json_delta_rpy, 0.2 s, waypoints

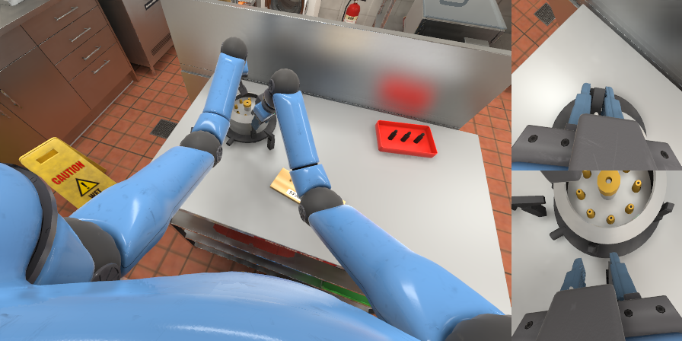R 637 111 1019, 23 31 -92, 79 -61 0, 38. L 813 255 1038, 51 23 -83, 41 -91 0, 20. Base. Camera 97 14 1606, 50 11 -86, 21 -98 0

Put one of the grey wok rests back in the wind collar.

{"right": {"position": {"x": -11.0, "y": -35.3, "z": -11.3}, "rotation": {"roll": -3.5, "pitch": 2.4, "yaw": -6.9}}, "left": {"position": {"x": 5.7, "y": -25.7, "z": 7.9}, "rotation": {"roll": 0.1, "pitch": -0.5, "yaw": 1.4}, "grip": 0.11}, "base": {"forward": -0.4, "left": -0.5, "turn_left": 0.0}}
